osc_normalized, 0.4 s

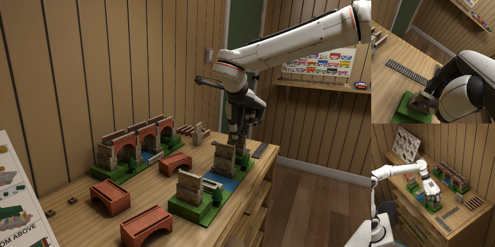R 570 30 117, 3 -5 -100, 26 -96 6, 5, tips 21 52 176, 34 77 178, 8 80 178, -15 61 80, -31 60 73. Base. Camera 72 667 417, 74 -59 -32, -62 -79 2

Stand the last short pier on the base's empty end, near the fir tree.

[0.000, 0.000, 0.000, 0.000, 0.000, 0.000, 0.94, -0.008, -0.078, 0.019, 0.010, 0.049, 0.016, 0.002, 0.035, 0.014, 0.000, 0.000, 0.000, 0.000, 0.000, 0.000, 0.000, 0.000, 0.000]
